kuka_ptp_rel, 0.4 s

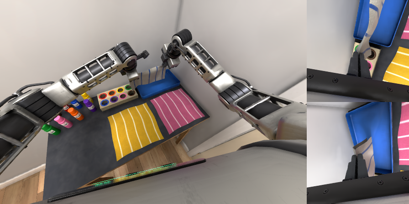R joints 48 25 -36 82 -143 81 -75, 613 -188 944, 50 12 -86, -83 -21 -51, 2. L joints 64 11 -70 83 34 -86 -15, 564 8 943, 53 -1 -85, -83 -20 -52, 2. Torso joints 451. Base. Head -12 55. Camera 111 -15 1313, 56 -12 -82, -21 -98 0

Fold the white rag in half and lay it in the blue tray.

R: PTP_REL {A1 2.96, A2 0.50, A3 0.87, A4 -8.84, A5 2.66, A6 -4.94, A7 -6.60}
R: GRIP(0.0)
L: PTP_REL {A1 2.06, A2 -7.25, A3 -0.09, A4 -12.42, A5 -0.76, A6 5.20, A7 -2.73}
L: GRIP(0.0)
